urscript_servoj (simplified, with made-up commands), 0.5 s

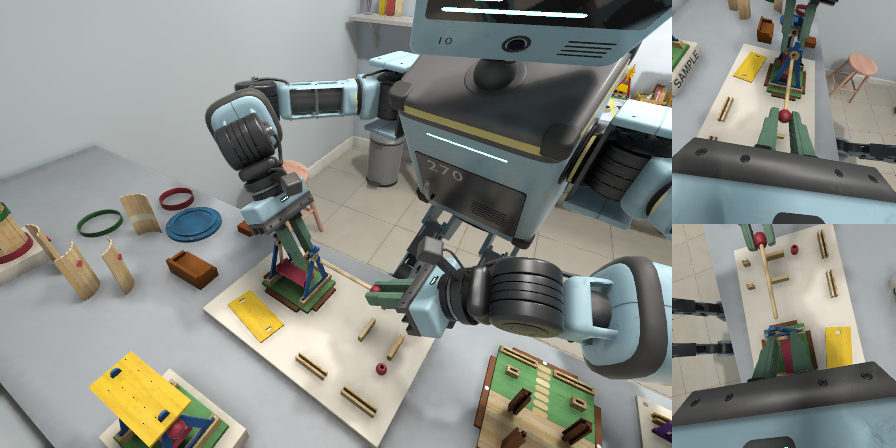R joints 122 39 -81 97 -70 76 -42, 527 -95 924, -8 50 -87, 99 14 -1, 18. L joints 123 49 -93 114 -67 36 -31, 502 52 923, 12 -81 -58, -99 -14 -2, 16. Torso joints 325. Base. Camera 784 217 1326, -57 -52 -64, -69 72 2
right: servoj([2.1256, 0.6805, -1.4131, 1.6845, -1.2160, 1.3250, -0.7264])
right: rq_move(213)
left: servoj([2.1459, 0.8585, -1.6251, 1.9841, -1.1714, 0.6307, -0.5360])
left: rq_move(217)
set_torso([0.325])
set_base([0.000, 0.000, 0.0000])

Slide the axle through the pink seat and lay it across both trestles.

right: servoj([2.1238, 0.6950, -1.4109, 1.7148, -1.2170, 1.3208, -0.7111])
right: rq_move(236)
left: servoj([2.1464, 0.8583, -1.6255, 1.9845, -1.1721, 0.6304, -0.5351])
left: rq_move(226)
